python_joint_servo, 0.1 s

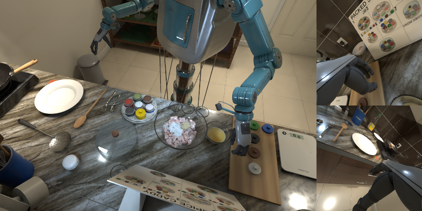R joints -13 41 7 109 35 -57 9, 382 -405 103, 0 0 -100, 100 0 0, 96, tips 15 -12 123, 21 106 124, 4 106 125. L joints -25 34 29 110 13 -72 51, 280 569 111, 0 -1 -100, -52 -85 1, 22, tips 15 -29 124, 24 -65 125, 7 -65 125. Torso joints 496. Base. Camera 728 645 796, -38 -50 -78, -79 61 -1
right.servo_j([-0.233, 0.707, 0.114, 1.909, 0.617, -1.004, 0.160])
right.gripper.move(0.096)
right.move_thumb(0.015, -0.012, 0.123)
right.move_index(0.021, 0.106, 0.124)
right.move_middle(0.004, 0.106, 0.125)
left.servo_j([-0.444, 0.594, 0.498, 1.921, 0.234, -1.254, 0.897])
left.gripper.move(0.022)
left.move_thumb(0.015, -0.029, 0.124)
left.move_index(0.024, -0.065, 0.125)
left.move_middle(0.007, -0.065, 0.125)
torso.move(0.496)
base.move(0.000, 0.000, 0.000)

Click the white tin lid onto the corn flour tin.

right.servo_j([-0.233, 0.707, 0.113, 1.908, 0.616, -1.003, 0.160])
left.servo_j([-0.434, 0.605, 0.576, 1.790, 0.233, -1.221, 0.927])
left.move_thumb(0.015, -0.028, 0.124)
left.move_index(0.023, -0.065, 0.125)
left.move_middle(0.007, -0.066, 0.125)
